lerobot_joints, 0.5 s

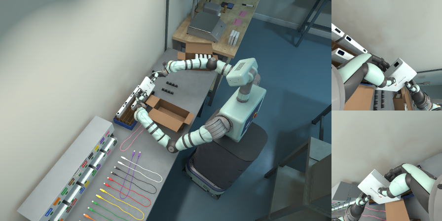R joints 93 21 -69 55 111 -32 95, 642 171 235, -13 97 -18, 89 3 -46, 18, tips 13 24 104, 19 54 106, 5 54 105. L joints 36 37 5 83 114 -62 83, 626 249 213, 18 -95 25, -89 -4 46, 19, tips 13 -23 105, 20 -54 105, 5 -54 105. Torso joints 237. Base. Camera -84 922 1348, 35 -46 -81, -77 -64 3
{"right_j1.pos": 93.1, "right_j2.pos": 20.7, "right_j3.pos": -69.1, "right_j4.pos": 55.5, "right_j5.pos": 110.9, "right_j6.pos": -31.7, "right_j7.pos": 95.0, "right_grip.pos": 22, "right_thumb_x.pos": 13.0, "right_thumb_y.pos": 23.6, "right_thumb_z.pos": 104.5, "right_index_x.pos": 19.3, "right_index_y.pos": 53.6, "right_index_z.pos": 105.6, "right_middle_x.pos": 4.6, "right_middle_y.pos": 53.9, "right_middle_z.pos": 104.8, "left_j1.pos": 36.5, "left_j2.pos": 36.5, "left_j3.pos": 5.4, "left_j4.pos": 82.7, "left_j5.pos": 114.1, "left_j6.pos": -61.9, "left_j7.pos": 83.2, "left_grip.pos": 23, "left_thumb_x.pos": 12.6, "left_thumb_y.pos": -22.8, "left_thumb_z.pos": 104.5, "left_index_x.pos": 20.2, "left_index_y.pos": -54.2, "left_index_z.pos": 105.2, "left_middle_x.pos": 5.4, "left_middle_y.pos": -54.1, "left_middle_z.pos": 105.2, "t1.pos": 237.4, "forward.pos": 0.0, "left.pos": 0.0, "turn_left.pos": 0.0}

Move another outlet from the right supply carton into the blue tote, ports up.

{"right_j1.pos": 93.1, "right_j2.pos": 20.7, "right_j3.pos": -69.2, "right_j4.pos": 55.5, "right_j5.pos": 110.8, "right_j6.pos": -31.5, "right_j7.pos": 95.2, "right_grip.pos": 29, "right_thumb_x.pos": 12.8, "right_thumb_y.pos": 20.0, "right_thumb_z.pos": 104.6, "right_index_x.pos": 19.1, "right_index_y.pos": 57.2, "right_index_z.pos": 105.6, "right_middle_x.pos": 4.6, "right_middle_y.pos": 57.5, "right_middle_z.pos": 104.8, "left_j1.pos": 36.5, "left_j2.pos": 36.5, "left_j3.pos": 5.3, "left_j4.pos": 82.8, "left_j5.pos": 114.1, "left_j6.pos": -61.9, "left_j7.pos": 83.2, "left_grip.pos": 4, "left_thumb_x.pos": 14.3, "left_thumb_y.pos": -37.3, "left_thumb_z.pos": 100.0, "left_index_x.pos": 19.3, "left_index_y.pos": -46.6, "left_index_z.pos": 103.2, "left_middle_x.pos": 5.4, "left_middle_y.pos": -47.0, "left_middle_z.pos": 102.7, "t1.pos": 237.4, "forward.pos": -0.1, "left.pos": 0.0, "turn_left.pos": 0.0}
